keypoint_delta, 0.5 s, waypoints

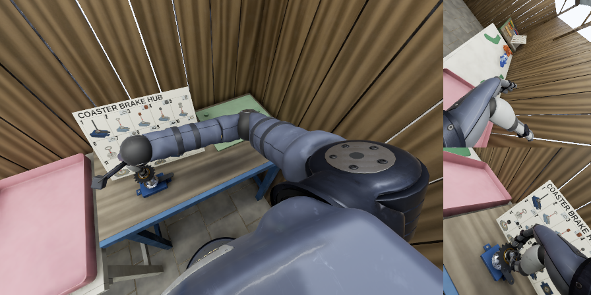R -287 514 269, 0 100 0, -79 0 61, 29, tips 11 24 125, 24 67 125, 7 70 126, -10 40 66, -21 39 59. L -610 179 7, -60 -7 80, 75 -40 53, 96, tips 15 12 123, 21 -106 124, 4 -106 125, -13 -107 122, -28 -104 102. Base. Head -36 55. Camera 1517, 0 81 58, 100 0 0

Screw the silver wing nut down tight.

R500500502482500506515500497t509505499i500500500m498495498r500500500l500500501 L501500501500499500499499500 B500500500 E501500
